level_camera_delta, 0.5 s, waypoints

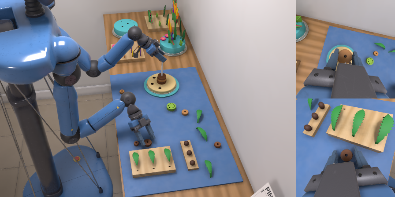R 0 1331 1134, 43 74 -51, -77 0 -64, 53. L 82 1154 1582, 66 74 11, 17 -1 -99, 44. Base. Camera 2193, 0 68 73, 100 0 0

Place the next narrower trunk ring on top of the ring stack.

R500514500500499499492 L500534500500500500496 B500500500
